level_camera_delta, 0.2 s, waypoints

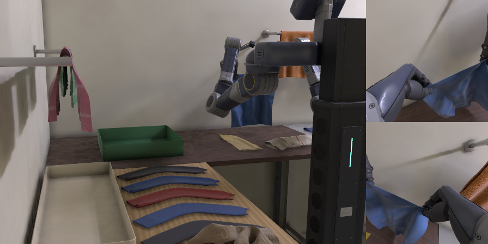R 443 158 2104, -36 91 18, -25 -28 93, 0, tips 15 41 124, 19 51 126, 4 44 124, -13 47 122, -27 49 109. L 259 159 2052, 23 92 33, 25 27 -93, 0, tips 15 -38 125, 21 -52 126, 4 -51 126, -12 -47 122, -28 -49 110. Base. Camera 468, 0 19 98, 100 0 0

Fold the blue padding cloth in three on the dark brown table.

R528499492500500500500t502518493i500486495m500498499r500500500l500500500 L527499492500500500500t502478491i499514495m501506497r500499500l500500500 B500500500
